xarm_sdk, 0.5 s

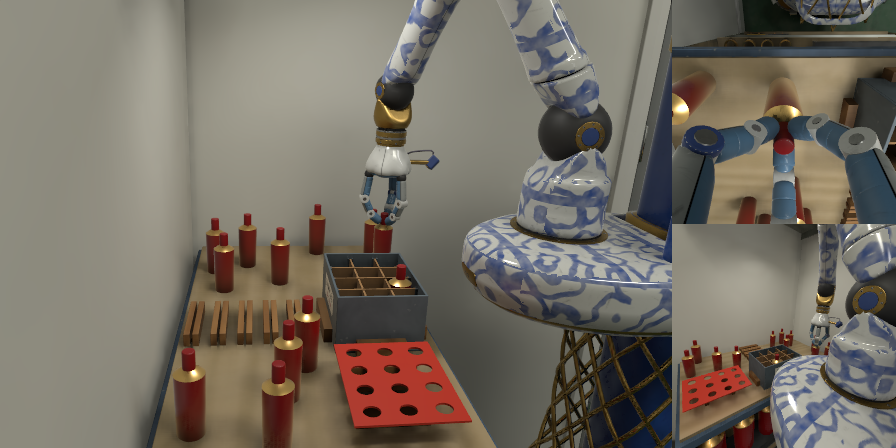R 318 -208 146, 1 1 -100, 50 86 1, 10, tips 0 -13 145, 11 6 146, -12 7 146. Base. Camera 583 880 485, -14 -94 -31, -99 14 4
arm.set_servo_cartesian([317.7, -208.1, 146.4, 179.5, 0.1, 149.7])
arm.set_gripper_position(61)
arm.move_thumb(0.0, -13.0, 145.4)
arm.move_index(10.9, 6.1, 145.9)
arm.move_middle(-12.1, 6.8, 146.0)
base.move(0.0, 0.0, 0.0)

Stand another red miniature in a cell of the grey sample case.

arm.set_servo_cartesian([324.7, -138.2, 230.6, 179.6, -0.4, 149.8])
arm.set_gripper_position(0)
arm.move_thumb(0.0, -3.2, 140.7)
arm.move_index(-3.3, -1.6, 137.0)
arm.move_middle(2.4, -1.7, 137.1)
